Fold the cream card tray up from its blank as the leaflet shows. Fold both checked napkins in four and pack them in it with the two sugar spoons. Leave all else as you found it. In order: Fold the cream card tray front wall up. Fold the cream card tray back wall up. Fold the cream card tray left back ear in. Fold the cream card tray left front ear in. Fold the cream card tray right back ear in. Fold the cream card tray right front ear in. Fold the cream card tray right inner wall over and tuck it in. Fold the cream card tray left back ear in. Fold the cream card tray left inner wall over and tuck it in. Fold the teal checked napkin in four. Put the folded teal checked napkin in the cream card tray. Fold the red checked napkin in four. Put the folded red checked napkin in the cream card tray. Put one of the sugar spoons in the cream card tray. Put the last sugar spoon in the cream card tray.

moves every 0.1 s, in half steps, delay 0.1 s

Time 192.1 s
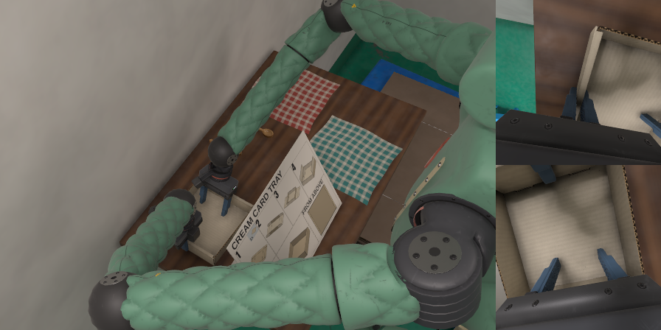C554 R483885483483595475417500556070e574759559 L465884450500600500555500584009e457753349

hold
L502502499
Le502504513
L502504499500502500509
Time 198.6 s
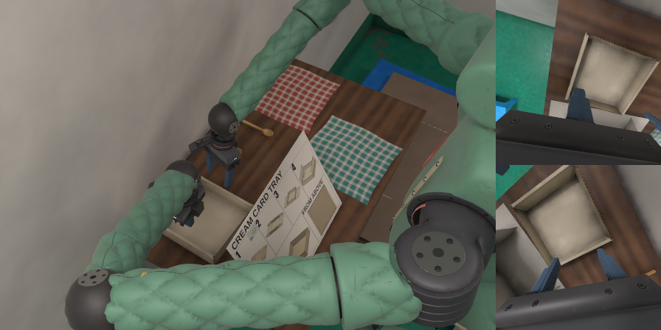C554 R489854493490598483438507578070e583737570 L471851451500600501546499589000e453733341

R529446521504528495500 L521452502498492501500
R531448520504526495500 L523452501497492499500
R531446520504526492500 L526448502500490500500
R531446520504528492500e517472510 L527450501500490500500e497482507
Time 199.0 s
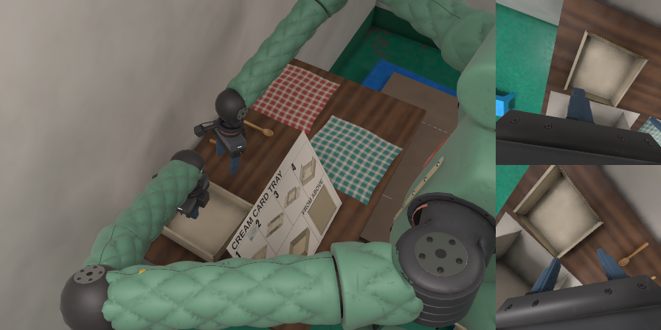C554 R495843497490599488455506589070e590731574 L475841451500600500540500592000e453729340

R530444518504528495500e520470511 L527450501500490500500e497480509
R531446520504526495500 L527448501500492500500e498482508
R531446520504528495500 L527448501500490500500e499486506
R532446519504528495500 L527446503500490500500e498482508
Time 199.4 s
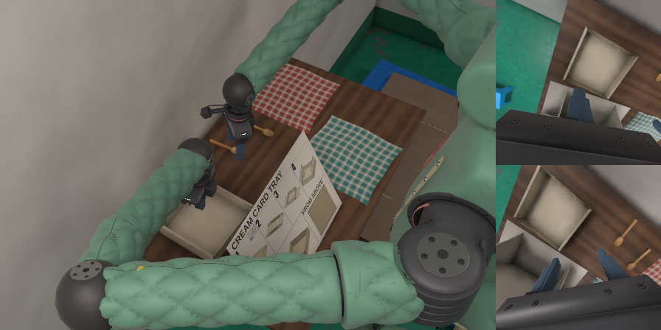C554 R501832502492599492474506596070e597724578 L480831452499600500534500594000e452724339

R532446519504526492500 L526448502500490500500e498480508
R531448520504526492500 L527450501499492498500
R529446517504526495500 L526450499499492498500
R530446518504528495500 L526448502500490500500
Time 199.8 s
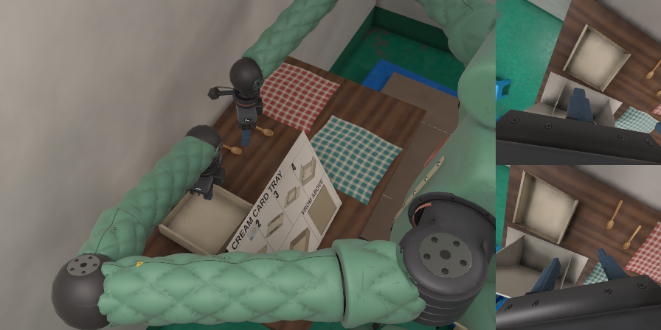C554 R508821506495600496494504600070e604718581 L486820453500600500527500596000e452719340

R531446517504528495500 L527448501500490500500
R531446517504526495500e521476505 L526450499500492500500e498480508
R530448516503524493500 L524450500500492500500
R518468509504516495500 L516468499500494500500
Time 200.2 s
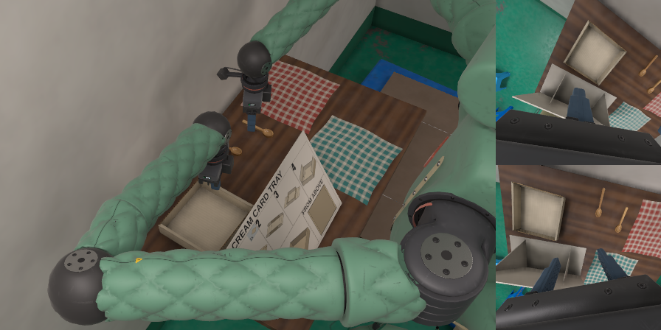C554 R514810511498600499514501599070e612712583 L491809453499600500521500598000e452713340

R508488502
hold
hold
hold
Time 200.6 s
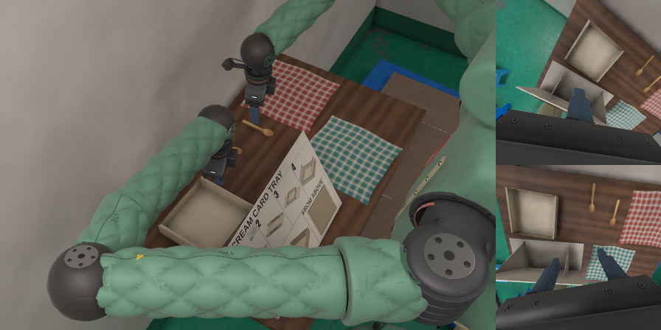C554 R516807512500600501519499598070e612712583 L492807453500600500519500598000e452713340

hold
R502496496
R503496493 L504496495
R501496494
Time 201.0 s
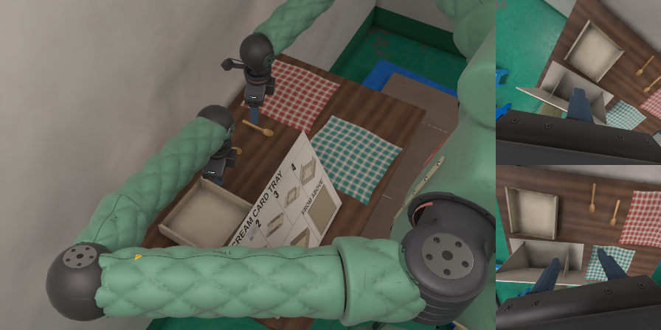C554 R516807512500600501519499598070e612712583 L492807453500600500519500598000e452713340

hold
hold
hold
B501498496
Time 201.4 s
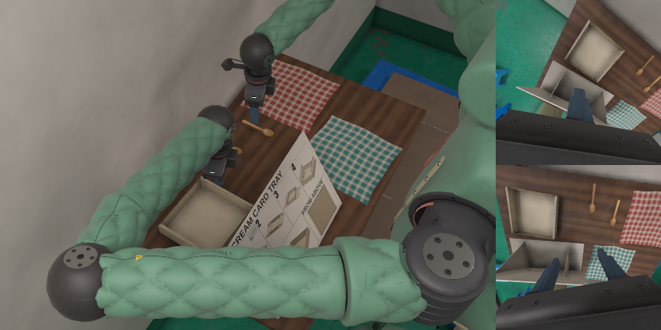C554 R516807512500600501519499598070e612712583 L492807453500600500519500598000e452713340

B502494483
B503489467
R506498505498500501500 L505498504500500500500 B504485452
B506481441
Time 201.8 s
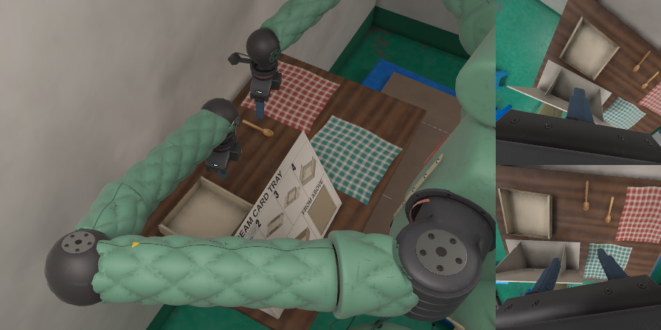C554 R524807521500600501525499597070e631712588 L497807465500600500525500597000e449713361

B506478433
B506478434
B506480440
B505484450
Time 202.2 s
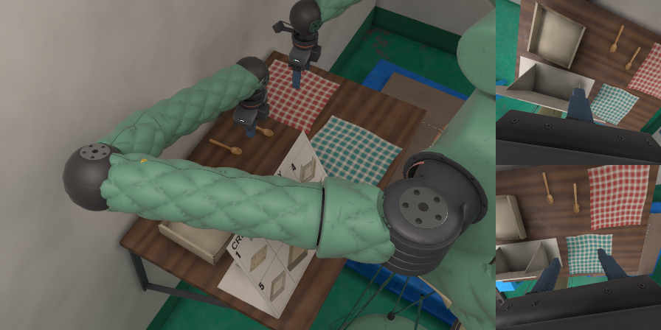C554 R555807550500600500543500590070e670712594 L517807499500600500543500590000e449713404

B503489465
B501494482
hold
hold
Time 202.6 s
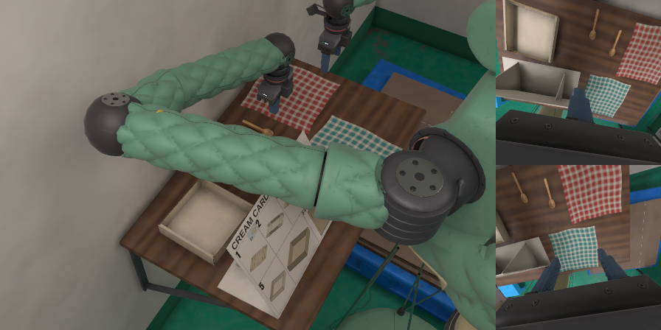C554 R569807559500600500550500587070e682711594 L527807511500600500550500586000e451713417

R500500500
hold
hold
hold
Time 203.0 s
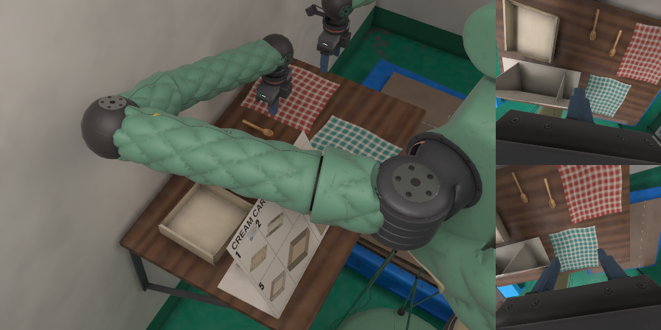C554 R568807559500600500550500586070e684712594 L527807511500600500551500586000e451713419

hold
hold
hold
hold
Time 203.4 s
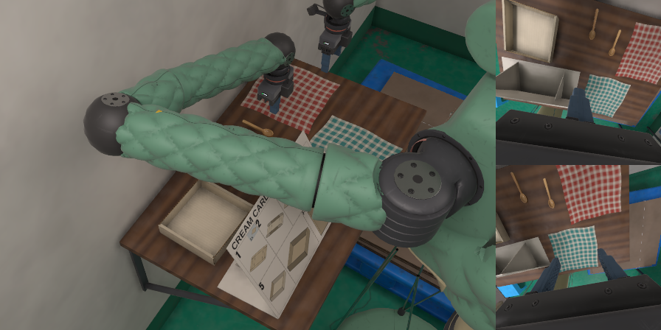C554 R569807559500600500550500586070e683712594 L527807512500600500550500586000e451713418

R496522499500500500492 L537498493500500500540
R492548501 L577498492500502500540
R490562500500502500500 L597498492500502500539
R490560500e463530503 L596498490e524512566
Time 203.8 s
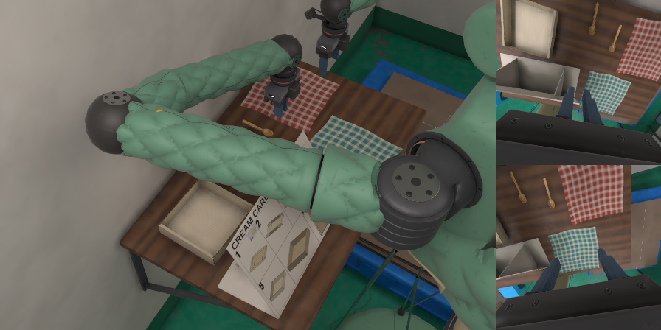C554 R567814559500600500550500586062e680716594 L537807510500600500551500586038e454715426

R488556499500502500492 L593496488e526510563
R487554498 L591496487e527510564
R486556495502502501492 L592498485501502498500
R489552495 L587498489
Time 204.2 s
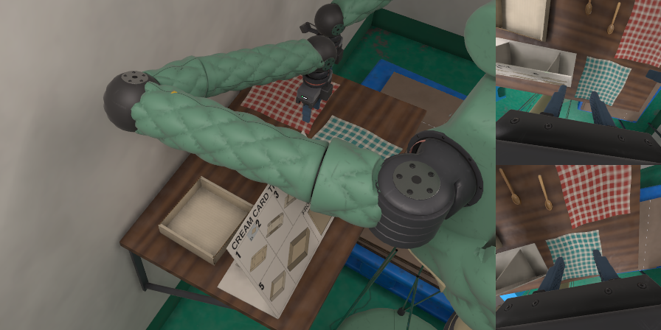C554 R564827560500600500552500586046e674722594 L557807509500600500551500586045e460716440

R492552494 L589502490500502500500
R493550493e465530497 L587508496
R496546492500502500500 L583516501500502500500
R498542486 L579520503
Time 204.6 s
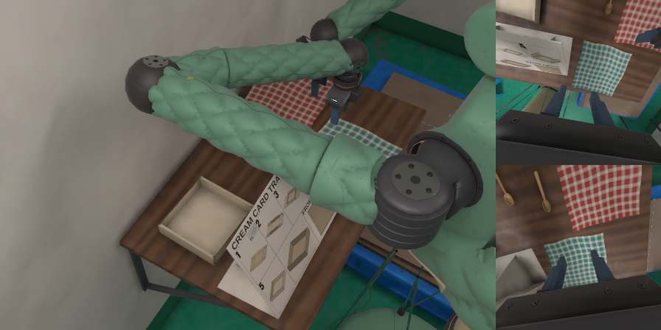C554 R563838559500600500552500585046e670728594 L575808508500600500552500585045e469720455

R500538483 L577526506501502498500e545530560
R502534480 L575528510501502498500
R504530481500502500500 L571530512500502500500
R504532478e476522495 L571534512500502500500
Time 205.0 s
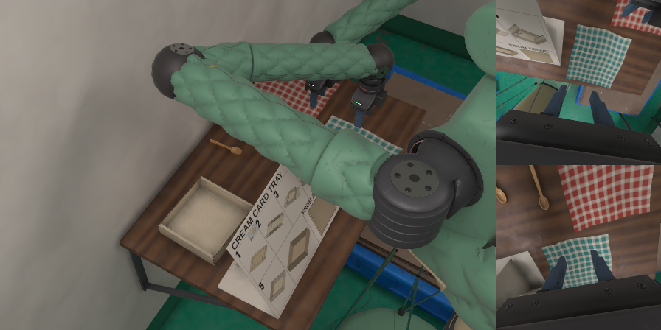C554 R563847556500600500553500585046e668733594 L591815511500600500553500585045e480727469

R504534478 L562540510
R504530478502502501500 L551542512501502498500
R504532478 L541548508
R505530479 L530554507
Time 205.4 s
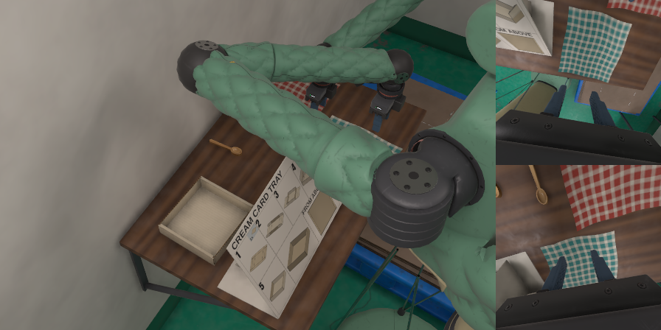C554 R564854552500600500554500584046e665738593 L604824514500600500555500584045e490736477

R504528481 L519560504e522540511
R503526485500502500500 L514564505
R502522487 L509566504
R501516491 L506566505
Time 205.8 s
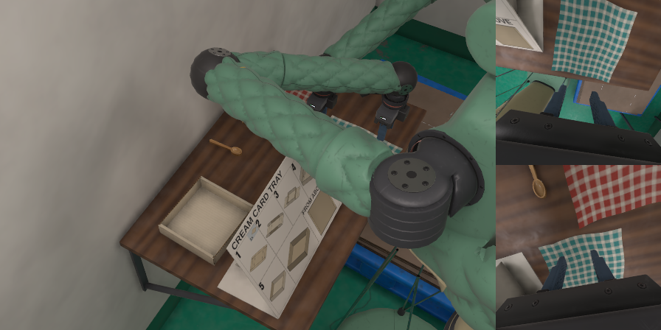C554 R565861549500600500555500583046e664742592 L608837515500600500555500584045e495745479

R500514493 L506568502e517544500
R501512496 L506568502e519540501
R501510496 L506566502
R501508496 L505568504
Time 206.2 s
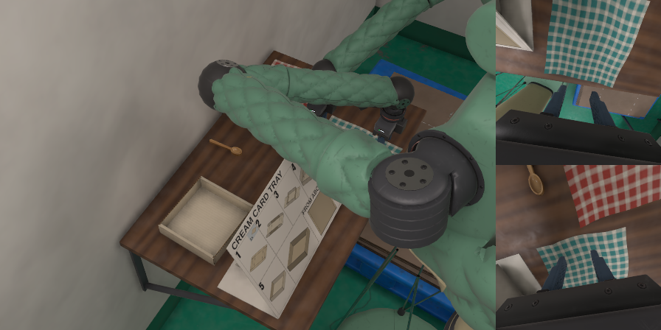C554 R565864548500600500555500583046e663744591 L609852517500600500555500584045e499754479

R501508496 L505566504
R500508497e487504498 L505560504e520536500
L504540501
L501512498
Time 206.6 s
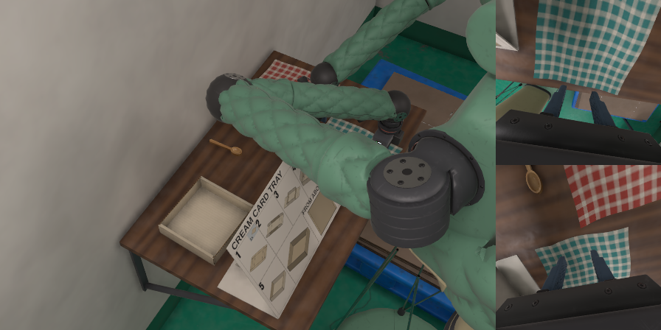C554 R565867548500600500555500584046e662744591 L610866518500600500555500584045e502761479

hold
hold
R501510498 L502510497
R501524498 L504524498
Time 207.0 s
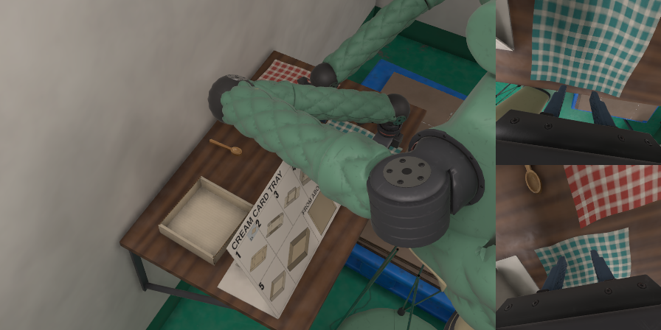C554 R565867548500600500555500584046e662745591 L610867518500600500555500584045e502762479

R501536498 L504536498
R501542498 L504542498
R501546498 L505546496e517528500
R498542499e479526492 L507542497
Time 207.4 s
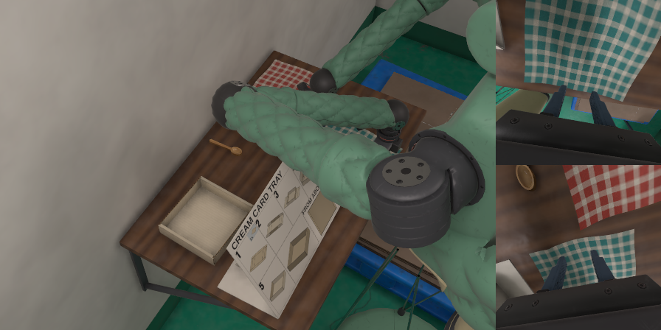C554 R565876549500600500555500583046e660750590 L611876518501600500555500584045e505768478

R500538497 L506536499
R501530498 L504530498
R502520497 L502520497
R500508497 L502508497
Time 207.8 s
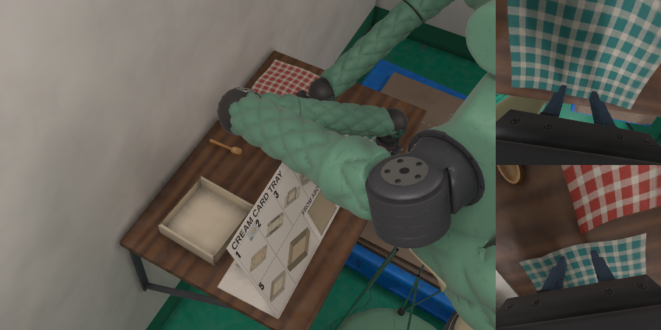C554 R565884549500600500555500583046e658754588 L612884518501600500555500584045e508772478

R500504497 L500504497
R500504497 L500504497
R500504497 L500506497
R500504497 L500504497
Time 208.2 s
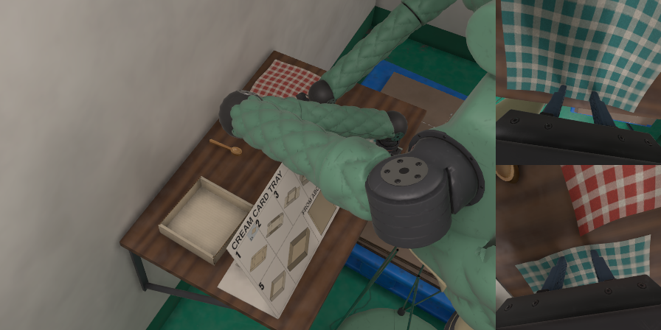C554 R565885549500600500555500583046e658755588 L612885518500600500555500584045e508773477

R501504498 L500504497
R501502498 L501504498
hold
R500500497500500500497
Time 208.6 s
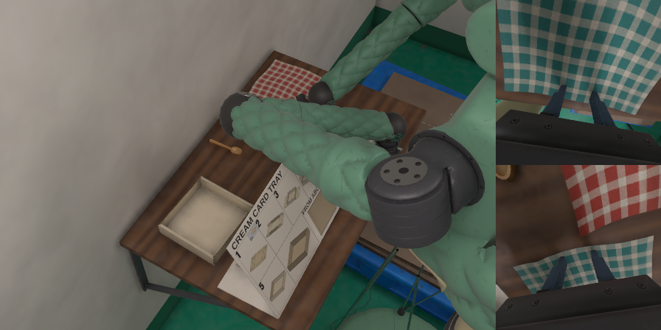C554 R565886549500600500555500584046e658756588 L612887518500600500555500584045e508774477

hold
hold
hold
hold
R501500498500500500497 L500498497500500500497
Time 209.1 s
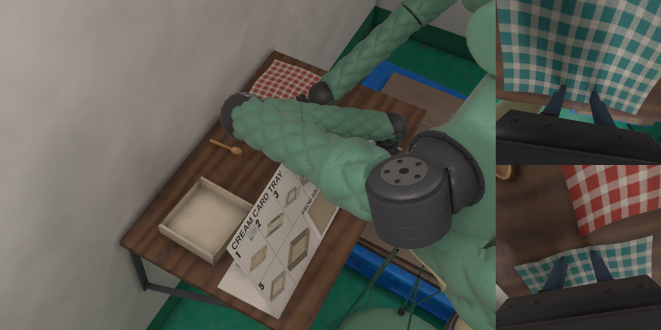C554 R565887549500600500555500584043e658756588 L612887518500600500555500584045e508774477

R501500498500500500496 L500498497500500500508
R502500497501500498497
L500498497500500500497
R500500497500500500497
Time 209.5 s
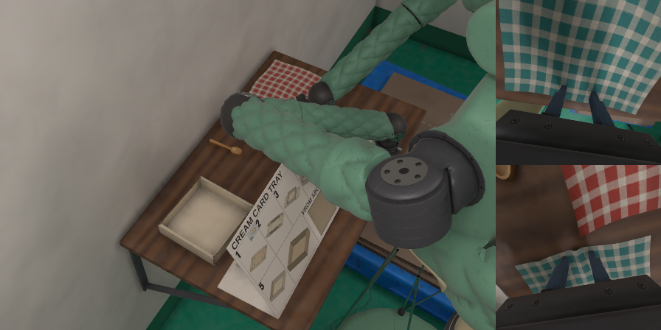C554 R565886549500600500555500584037e658756588 L612887518500600500555500584040e508774477

L500498497502500501497
R501500498500500500497
L501498496500500500497
R500500497500500500497
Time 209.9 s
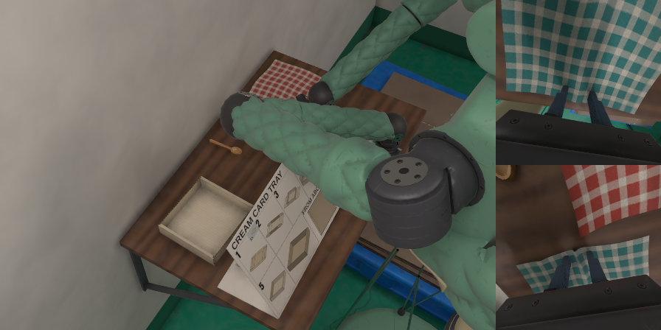C554 R565887549500600500555500584032e658756588 L612887518500600500555500584034e508774477

L501498498500500500497
R501500496501500498497
L500498497500500500497
R501500498500500500497
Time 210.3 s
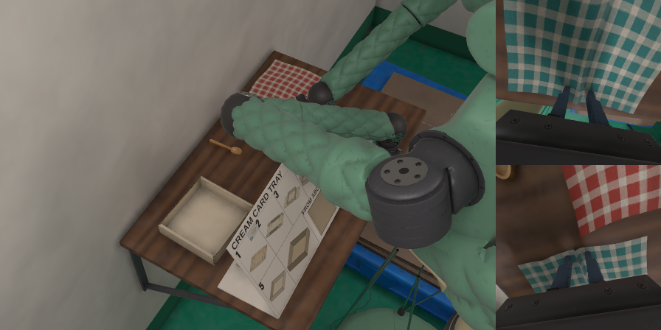C554 R565886549500600500555500584026e657756588 L612887518500600500555500584028e509774477

L500498497500500500497
R501500498500500500497
L501498498500500500497
R500500497500500500497
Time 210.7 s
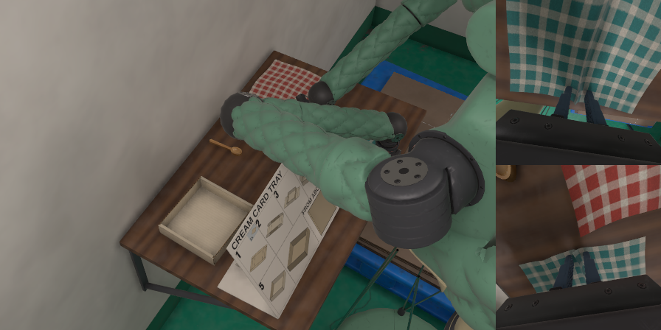C554 R565886549500600500555500584020e658756588 L612887518500600500555500584022e509774477

L500498497500500500497
R501500498500500500497
L500498497501500498497
R501500496501500498497
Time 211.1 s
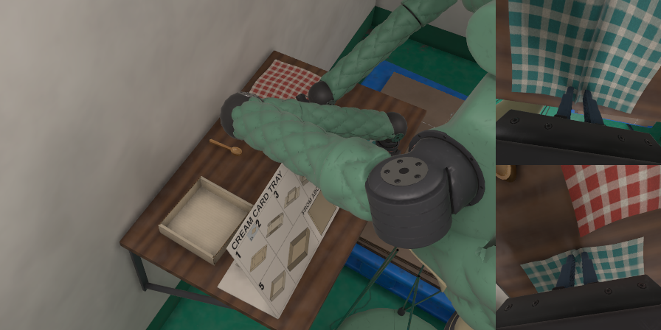C554 R565886549500600500555500584014e658756588 L612887518500600500555500584016e508774477

L501498496502500501497
R500500497500500500497
R501500498 L501498498500500500497
R501500498500500500497 Le504496505
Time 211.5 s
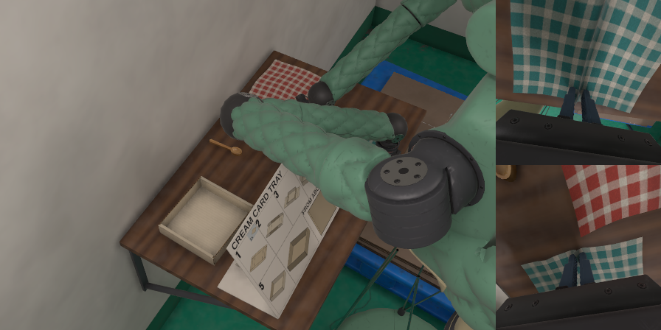C554 R565886549500600500555500584007e658756588 L612887518500600500555500584011e508774477

L500500497500500500497
hold
L500498497500500500497
hold
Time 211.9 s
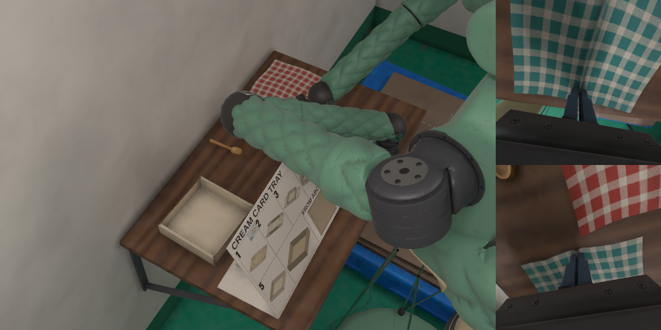C554 R565886549500600500555500584002e658756588 L612887518500600500555500584002e509773478

hold
hold
hold
L500498497500500500508
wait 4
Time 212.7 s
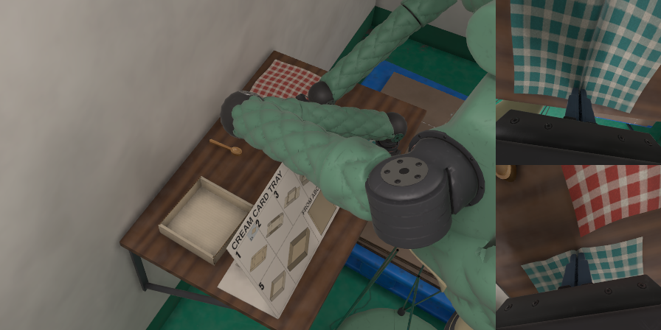C554 R565886549500600500555500584002e658756588 L612887518500600500555500584002e509773478

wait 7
R501484498 L501484498500500500506
R500470500500498500500e496482505 L501468498500498500500
R500462500 L501460498
R502462497 L501462498
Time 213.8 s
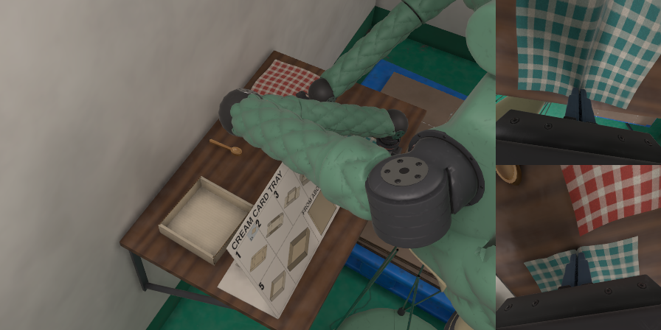C554 R565882549500600500554500584002e658752589 L612882519500600500554500584002e507771478

R501460498 L501462498
R501460498 L501462498e495480506
R503464500 L501464498e495480506
R500464500 L503464500e495478506
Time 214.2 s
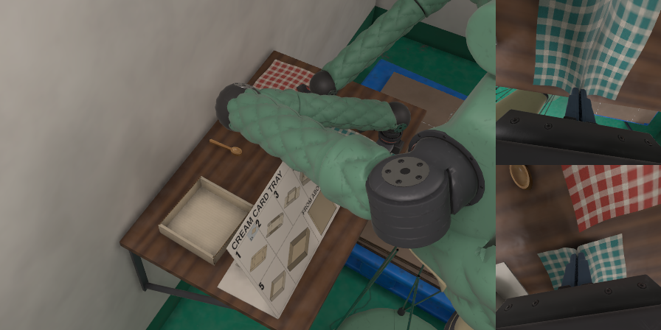C554 R565874550500600500554500584002e661748590 L613874519500600500554500584002e506767479

R500462500 L502464501
R500462500 L502462501
R504466501 L503466500
R505464504 L505464504
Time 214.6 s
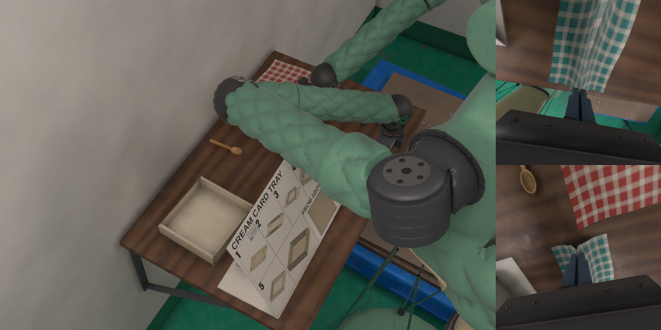C554 R565867550500600500554500584002e663744591 L613867520500600500554500584002e505763480

R506466509e506480505 L507466510
R508468513 L509468514
R511470515501498498500 L513470517500498500500e509484514
R513470517 L514470518e511484515
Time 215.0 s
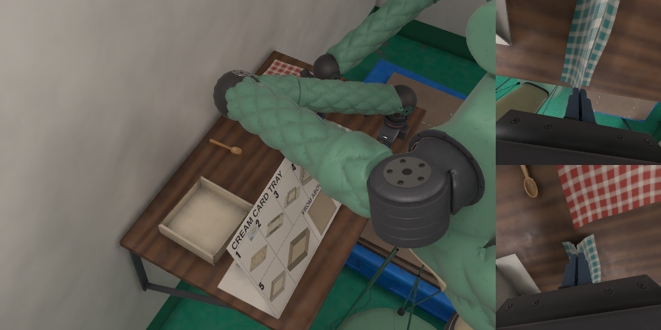C554 R567861553500600500554500584002e667740592 L615861523500600500553500585002e506759482

R513470517500498500500 L515470521e512486514
R513472519 L514474522e513492512
R514474522 L514476525502498501500e515492513
R515480523500498500500 L517480525e519498514
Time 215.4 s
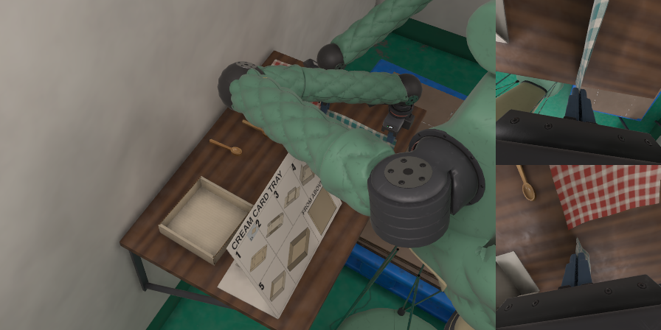C554 R570856558500600500553500585002e672736593 L618856528500600500553500585002e509756486

R516484526 L519482528e521496515
R519490528 L519490531501498498500e524502515
R519492531501498498500 L521492535
R520494534 L523496536500498500500
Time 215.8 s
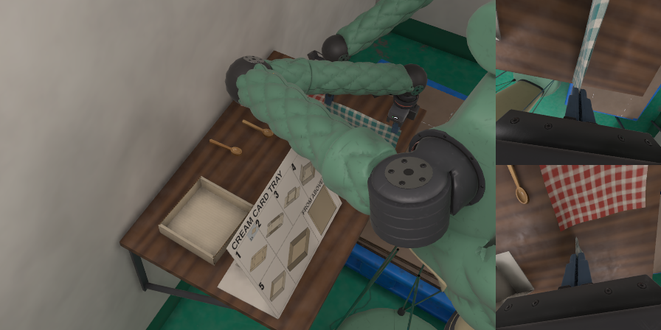C554 R574854565500600500552500586002e678733593 L622853536500600500552500586002e513756489

R520496537502498501500 L523498536500498500500
R521500535 L523498536
R521498535500498500500e516496499 L522498538e539506518
R521498535e513494499 L523498539502498501500e539504518
